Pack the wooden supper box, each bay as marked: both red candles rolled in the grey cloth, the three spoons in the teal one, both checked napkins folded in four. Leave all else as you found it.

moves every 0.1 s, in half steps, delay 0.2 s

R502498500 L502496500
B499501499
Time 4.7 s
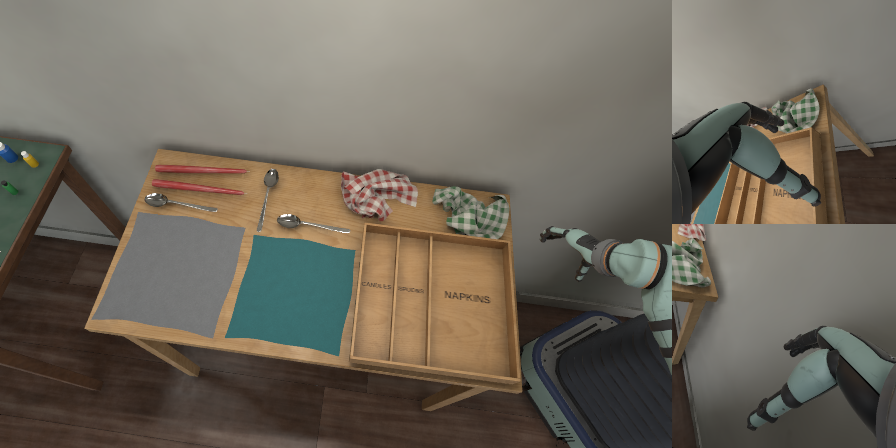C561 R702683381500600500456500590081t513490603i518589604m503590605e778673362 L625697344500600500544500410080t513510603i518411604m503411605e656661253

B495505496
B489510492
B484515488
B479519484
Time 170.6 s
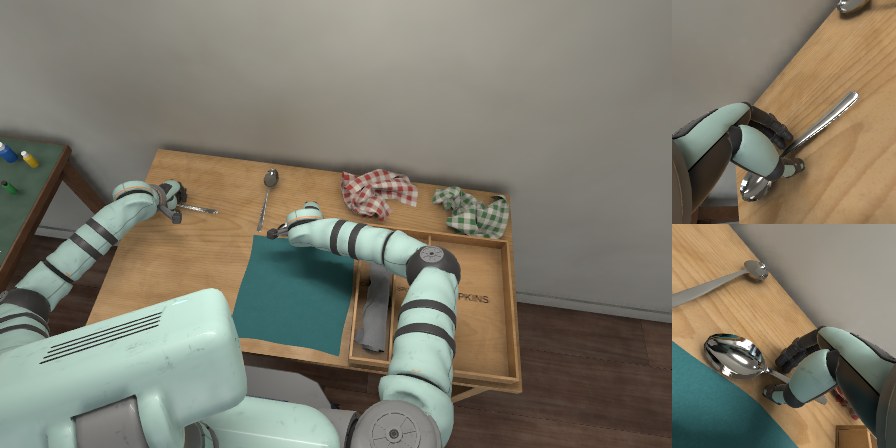C561 R492740381500600500514500599025t513521604i517558605m503558605e548667321 L408740394500600500486500401023t513479605i518442605m503442605e365693307

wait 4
Ri501500499
hold
hold
hold
R504496498500492500500 L504496496
R510496499500484500500 L506496497
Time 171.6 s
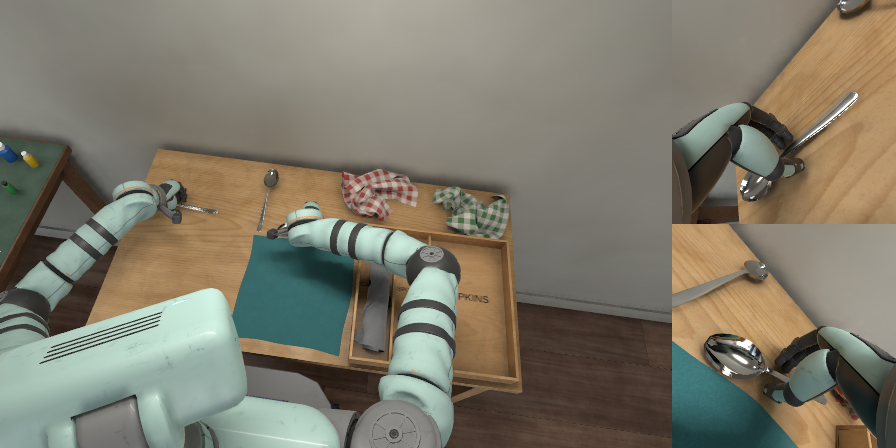C561 R492740381500600500514500599024t513521604i518557605m503558605e548667321 L408740394500600500486500401023t513479605i518442605m503442605e365693307

R514496497502482500500 L510496497
R516496497502484502500 L512496499
R518498498500484502500e518488498 L510496499
R518498500500482500500 L510496497
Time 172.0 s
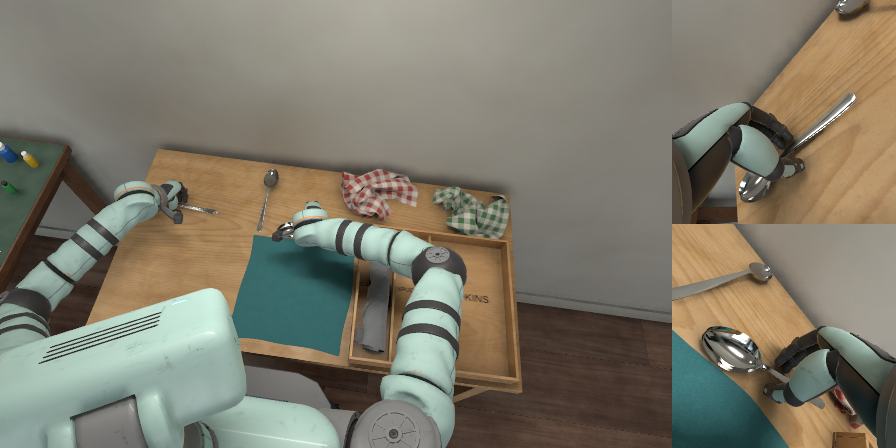C561 R494740381500600500502500600024t513521604i518558605m503558605e553666320 L410740393500600500486501401023t513479605i518442605m503442605e366693308

R514496499500482500500 L510496497
R508496497500484500500 L508496499
R506496499500490500500
hold
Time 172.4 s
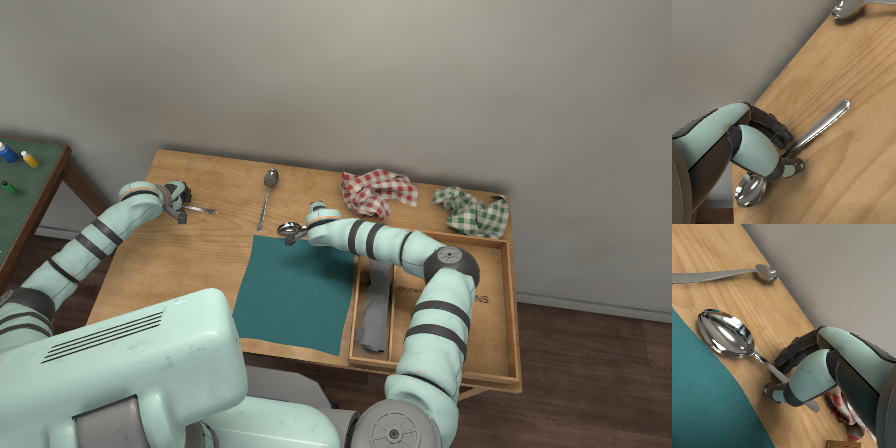C561 R497740381500600501489499599024t513521604i518558605m503558605e556664319 L412740393500600500486500401023t513479605i518442605m503442605e367694308

hold
R500498496
Rt500501501i499499501m500497500 Lt500496500i500503500m500503500
Rt500504501i499497501m500495500 Lt500494500i500505500m500505500
Rt500504500i500496500m500495500 Li500505500
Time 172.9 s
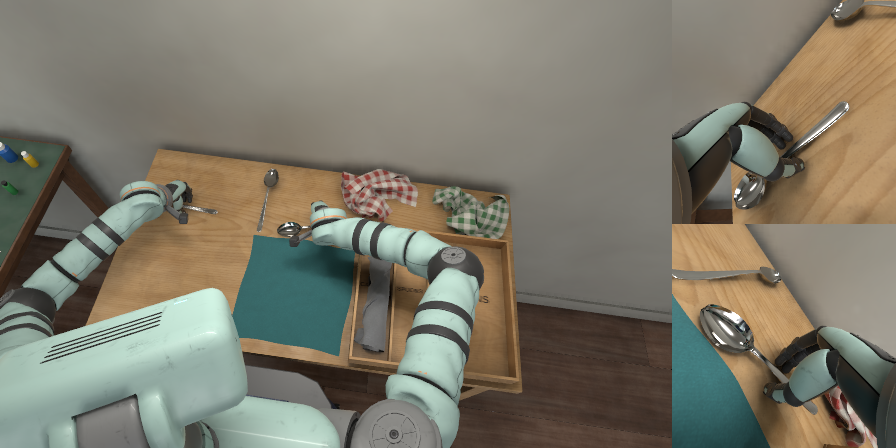C561 R498740381500600500486500599024t513521604i518558605m503557605e557663319 L412740393500600500486500401022t513478605i518442605m503443605e367694308

Rt500506500i500493500m500495500 Lt500495500i500505500m500505500
Rt500506500i500493500m500495500 Lt500495500i500505500m500505500
Ri500494500m500495500 Li500505500m500505500
Ri500498500m500499500 Lt500496499i500503499m500501500
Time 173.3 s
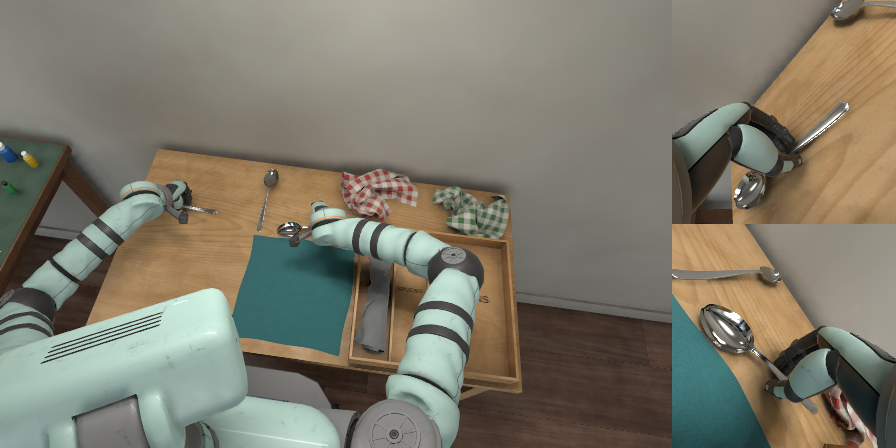C561 R498740381500600500486500599012t513526605i518551606m503551605e557663319 L412740393500600500486500401010t513472605i518449606m503449605e367694308

Rt500505498i500495498m500498499 Lt500499500i500502500m500502500
Rt500502500i500499500m500499500 Lt500497499i500503499
Lt500493498i499506498m500503499
Rt500502500i500499500m500499500 Lt500495498i499504498m500501499
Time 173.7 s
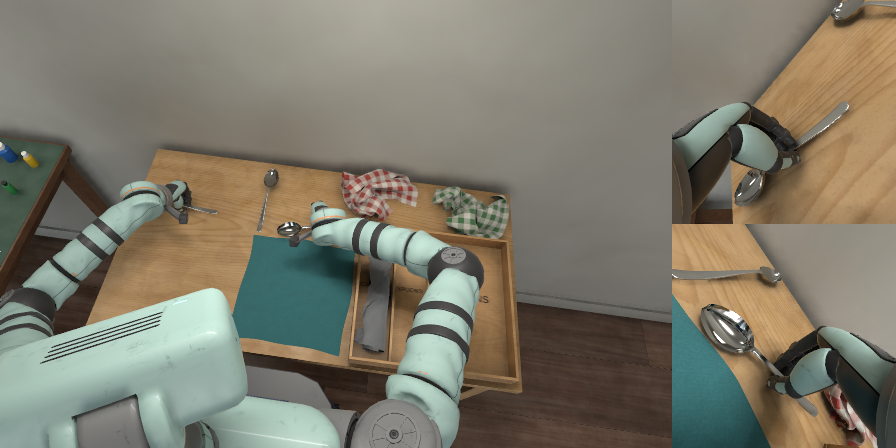C561 R498740381500600500486500599004t513531604i518546605m503548605e557663319 L412740393500600500486500401005t513469604i518451605m503452605e367694308

Rt500507498i500496499m500497499 Lt500498500i500501500
Rt500506498i500495499
Rt500503499i500498499
Rt500499500 Lt500499500i500501500
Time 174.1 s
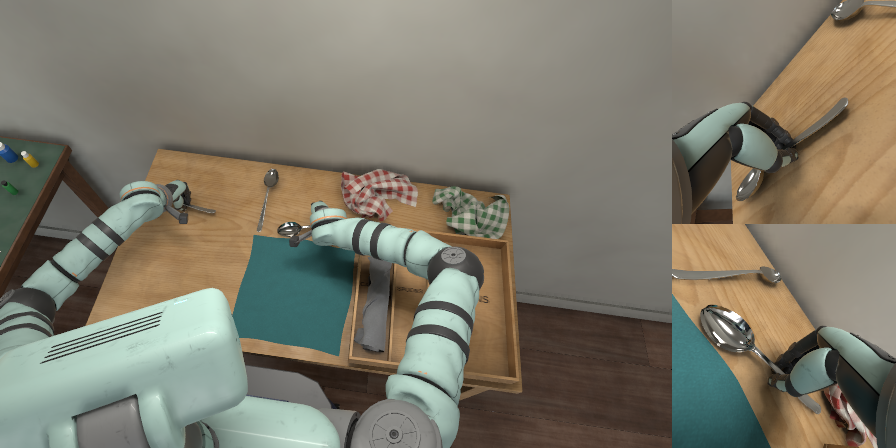C561 R498740381500600500486500599000t513533604i518545605m503547605e557663319 L412740393500600500486500401000t513466603i517454604m503453604e367694308

Rt500499500 Lm500501500
Ri500502500m500501500
Rt500499500m500502500
Ri500502501
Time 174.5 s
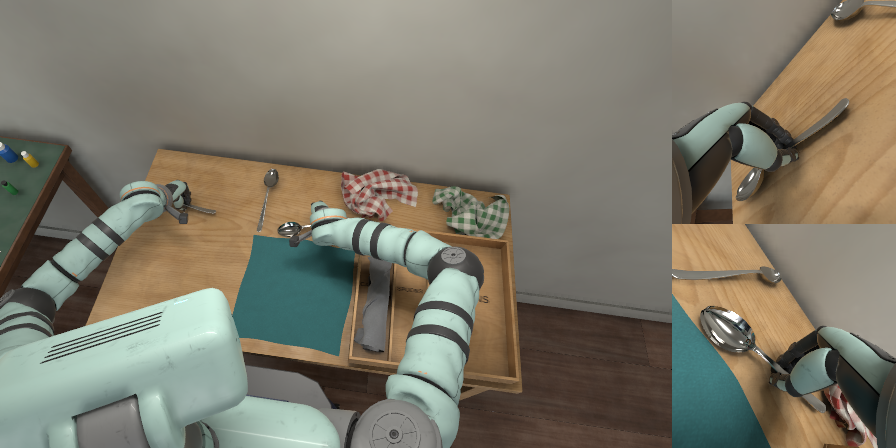C561 R498740381500600500486500599000t513533604i518545604m503546605e557663319 L412740393500600500486500401000t513466604i518454605m503454604e367694308

Rm500501500 Lt500501500m500500501
Rt500504499i500498499m500499499
Ri500497499m500498500
Lt500501500i500499500m500499500
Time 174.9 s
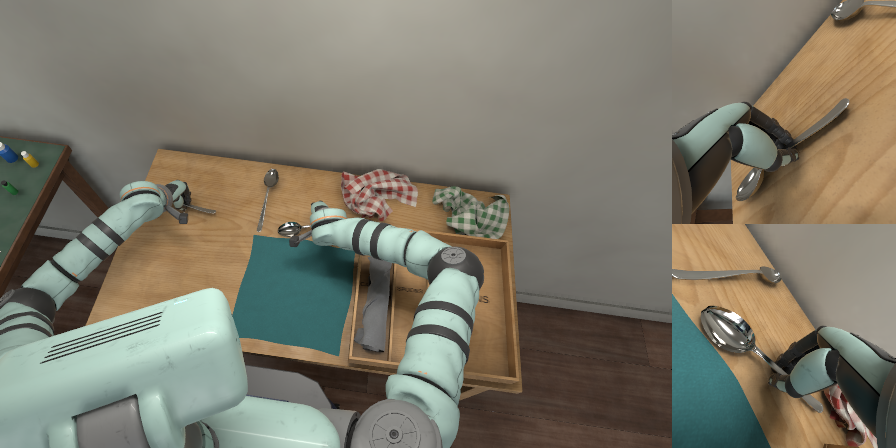C561 R498740381500600500486500599001t513533604i518546605m503547605e557663319 L412740393500600500486500401000t513466604i518454605m503454605e367694308

Rt500503499i500497499m500498500 Lt500501500
Rt500501500i500497500m500499500
Rt501500500i500498500
Rt500499500i500499500m500501500
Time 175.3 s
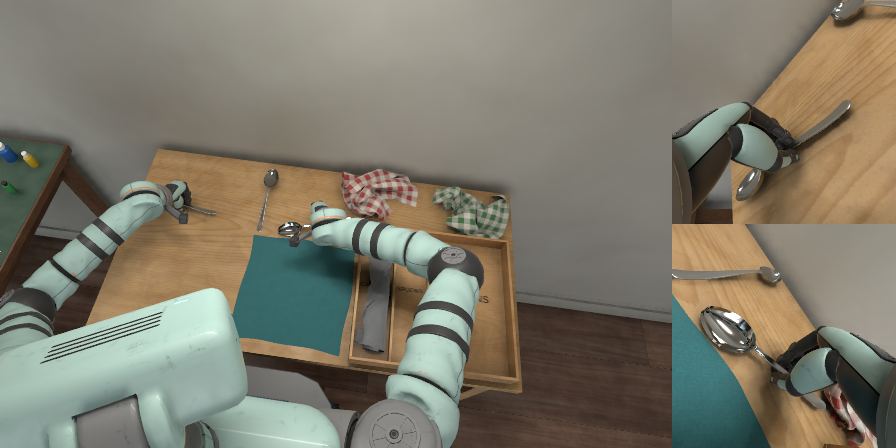C561 R498740381500600500486500599000t513535603i518545605m503545605e557663319 L412740393500600500486500401001t513468604i518453605m503453605e367694308

Rt500499501
Ri499500500
Rt500499500
Rt500497500i500503500m500503500 Lt500502500i500498500m500498500
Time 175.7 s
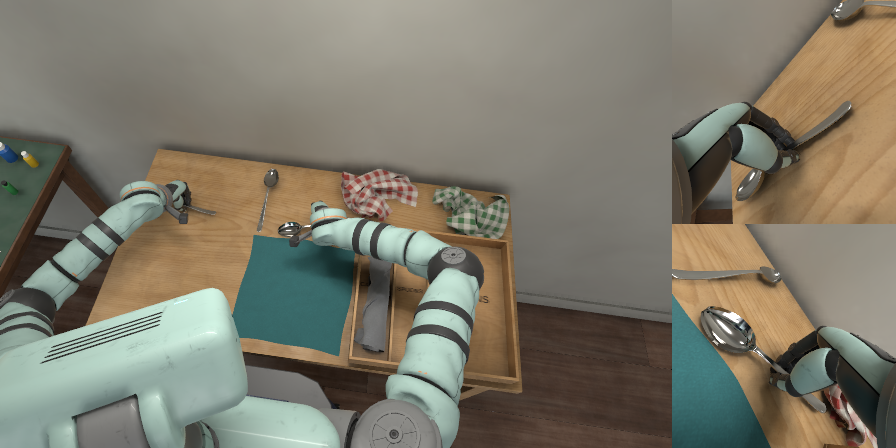C561 R498740381500600500486500599000t513533604i518544605m503546605e557663319 L412740393500600500486500401002t513468604i518453605m503453605e367694308

Rt500493501i500507501m500507501 Lt500506500i500494500m500494500
Rt500491501i500510501m500509501 Lt500509500i500492500m500492500
Rt500492500i500509500
hold
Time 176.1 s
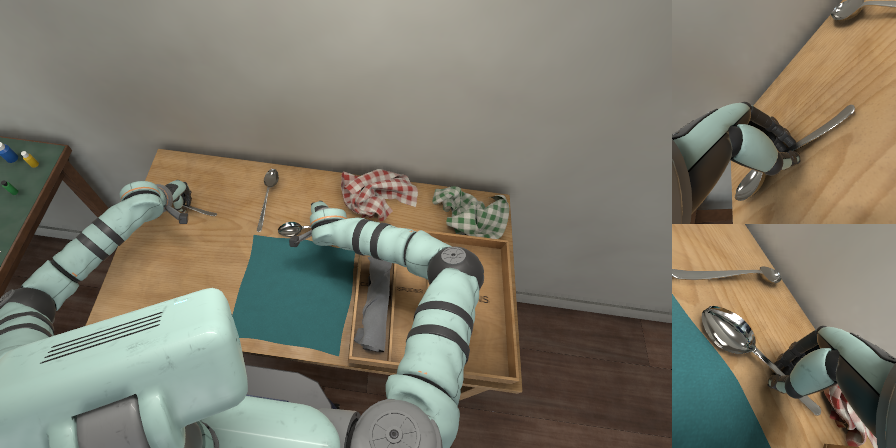C561 R498740381500600500486500599011t513528605i518550606m503552605e557663319 L412740393500600500486500401011t512472604i518448605m503448605e367694308

hold
hold
hold
hold
hold
